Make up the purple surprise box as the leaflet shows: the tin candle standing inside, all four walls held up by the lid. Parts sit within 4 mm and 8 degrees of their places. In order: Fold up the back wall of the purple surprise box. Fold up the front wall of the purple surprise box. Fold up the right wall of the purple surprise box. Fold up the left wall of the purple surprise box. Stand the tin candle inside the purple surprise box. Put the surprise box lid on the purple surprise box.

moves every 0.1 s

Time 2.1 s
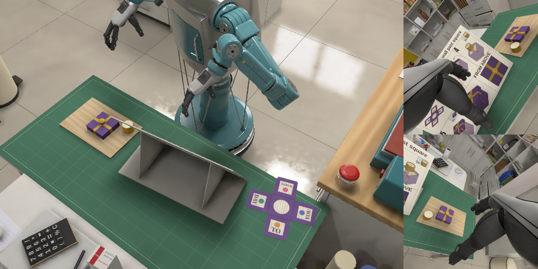C551 R437710520500600500421500439096t515488623i521606624m504606625e413670593 L502735469500600500579500561096t515512623i521394624m504394625e572738485

hold
R500497500 L500498500
R501492501e502493501 L501492500e501492501
R502484501e504486503 L501484501e503484502
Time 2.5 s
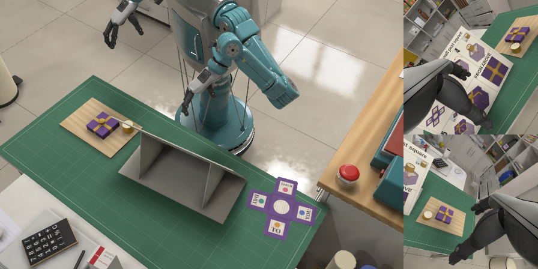C551 R437708520500600501421500439096t515488623i521606624m504606625e413669594 L502733469500600500579500561096t515512623i521394624m504394625e572736485

R502477501499500501500e506479504 L501477501499500501500e504476503
R501474501e507477505 L501474501e505471501
R500473500e507477505 L500473500e505469500
R500474500e507478504 L500474500e504470500
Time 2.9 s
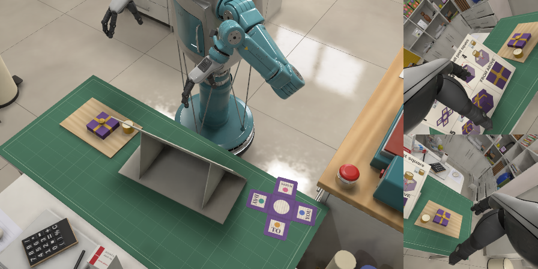C551 R438696520499600500421499439096t515488623i521606624m504606625e416659596 L502722469499600500579501561096t515512623i521394624m504394625e574725486

R500477500e506479504 L500477500e504473501
R500481500e505481503 L500481500e504477502
R499482500e505481503 L500482500e503477502
R499481500e505481503 L500481500e503477502
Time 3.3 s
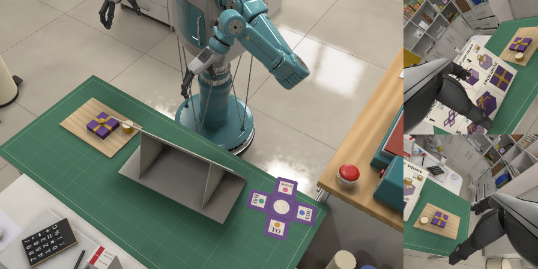C551 R438689520499600500421499439096t515488623i521606624m504606625e419651597 L502714469499600500579501561096t515512623i521394624m504394625e576714486

R500481500e505482503 L500481500e503476502
R500482499e504483502 L499482500500500500500e503477502
R499481499e504481502 L499481499e503476502
R499481499e504480503 L500480499e503475502
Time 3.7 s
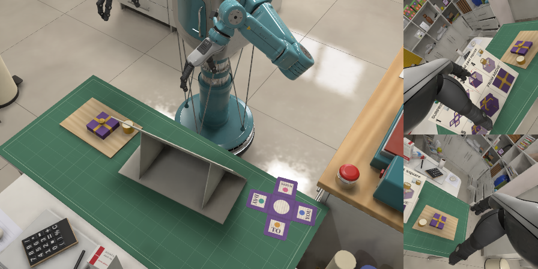C551 R438680520499600500421499439096t515488623i521606624m504606625e420643598 L502705469499600500579501561096t515512623i521394624m504394625e577704487

R499485500500500499500e503482502 L500484500e503479503
R499492500e502489501 L499492500e502487502
R498498499e500496500 L499498499501500500500e500495501
Le499500500
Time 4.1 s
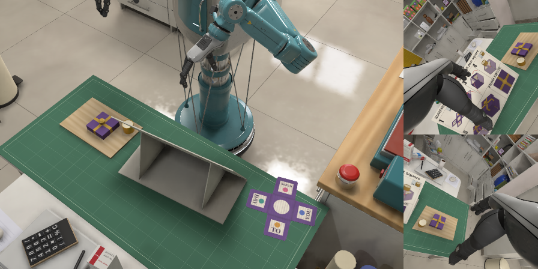C551 R437677520500600500421500439096t515488623i521606624m504606625e421638599 L502702469500600501579500561096t515512623i521394624m504394625e578698488

L500499500500500500500
hold
hold
hold
R501500499
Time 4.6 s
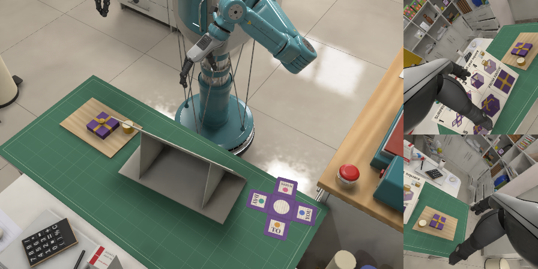C551 R437677520500600500421500439096t515488623i521606624m504606625e421638599 L502702469500600501579500561096t515512623i521394624m504394625e578698488

R503503498499500497500
R507507495498500494500
R510511492496500490500e496506499
R514515489495501487500e495508499
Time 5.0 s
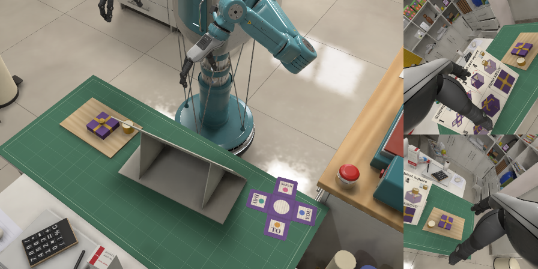C551 R441680517511599496421506439096t515488623i521606624m504606625e420640598 L502702469500600500579500561096t515512623i521394624m504394625e578698488

R518517488493502483500e493512498
R523520486493502479500e491517498
R527520485492503475500e490518499
R532519484492505470500e490521498
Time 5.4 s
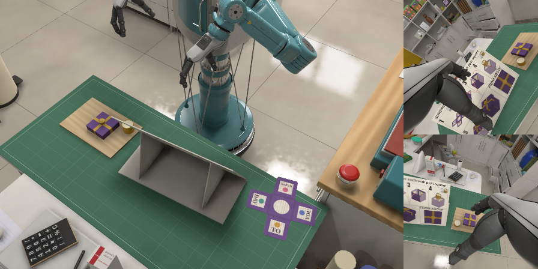C551 R452688511541590485424525441096t515488623i521606624m504606625e417646597 L502702469500600500579500561096t515512623i521394624m504394625e578698488

R535517485492507466500e489523499
R536513485493509462500e489527498
R536509485494511458500e488531500
R535504486495513454500e489532500
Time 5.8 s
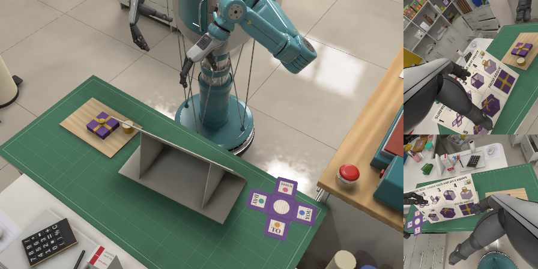C551 R469692504580553470440560447096t515488623i521606624m504606625e413657596 L502702469500600500579500561096t515512623i521394624m504394625e578698488

R533498487498516450500e489534503
R528492489502518445500e491537502
R522487490506519440500e492540504
R514484491510520435500e494542505
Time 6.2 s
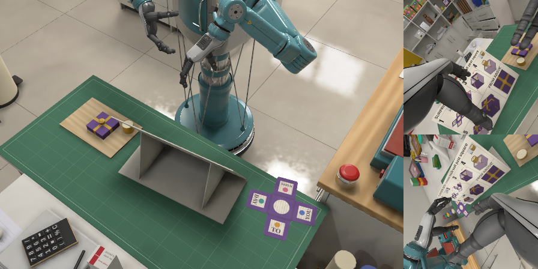C551 R481686499584485448493592462096t515488623i521606624m504606625e409672597 L502702469500600501579500561096t515512623i521394624m504394625e578698488

R505483493514519432500e496542506
R496485495517517430500e498542507
R487489497519515429500e500542508
R479495499520512428500e503542510
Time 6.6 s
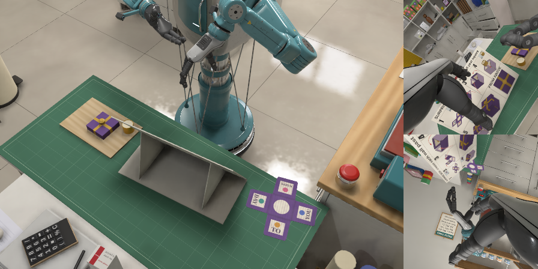C551 R476678495526444421572566477096t515488623i521606624m504606625e408689600 L502702469500600501579500561096t515512623i521394624m504394625e578698488

R474502501520510427500e505542511
R469511502519509427500e507542512
R466520505517508427500e509541513
R466526508514507427500e510539515
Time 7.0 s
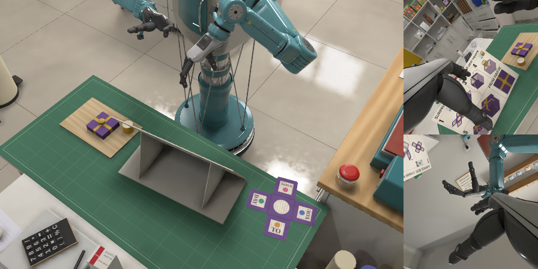C551 R460685496467475409593476473096t515488623i521606624m504606625e411706605 L502702469500600501579500561096t515512623i521394624m504394625e578698488

R467533511512507428500e512537515
R469540514509509430500e513535516
R472544517507511433500e515532516
R476546521505512436500e515530516
